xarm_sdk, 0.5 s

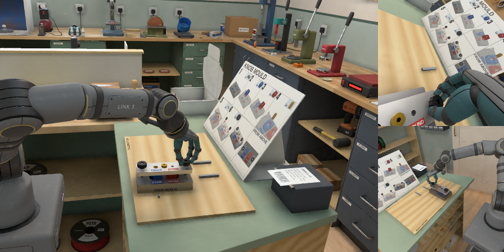R 516 24 940, -1 0 -100, 86 50 -1, 18, tips 13 25 104, 20 55 105, 4 56 104. Base. Camera 305 -785 1398, 24 89 -39, 97 -23 5
arm.set_servo_cartesian([515.7, 24.4, 939.9, -179.3, -0.2, 120.3])
arm.set_gripper_position(192)
arm.move_thumb(12.8, 24.7, 104.0)
arm.move_index(19.8, 55.3, 104.7)
arm.move_middle(4.2, 55.8, 104.4)
base.move(0.0, 0.0, 0.0)

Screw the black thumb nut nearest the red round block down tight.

arm.set_servo_cartesian([515.1, 25.2, 940.6, -179.5, 0.1, 45.0])
arm.set_gripper_position(44)
arm.move_thumb(14.0, 37.1, 100.4)
arm.move_index(18.9, 49.1, 103.5)
arm.move_middle(5.2, 49.1, 102.2)
base.move(0.1, -0.1, 0.0)
